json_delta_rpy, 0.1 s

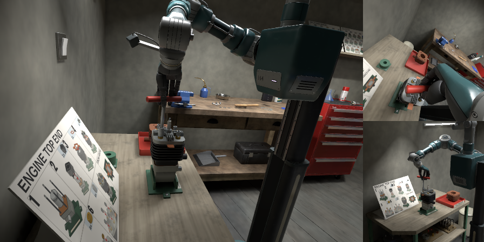R 470 11 1116, 0 0 -100, -15 -99 0, 2, tips 7 33 124, 20 45 122, 4 55 125, -12 58 124, -23 73 110. Base. Camera 573 645 1265, -26 -92 -30, -97 23 12

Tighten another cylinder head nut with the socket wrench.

{"arm": {"position": {"x": -0.5, "y": -0.7, "z": 0.0}, "rotation": {"roll": 0.0, "pitch": 0.1, "yaw": -7.2}, "grip": 0.00, "index": {"index_x": -0.8, "index_y": 1.3, "index_z": 1.1}, "little": {"little_x": -0.8, "little_y": 2.2, "little_z": 0.3}}}
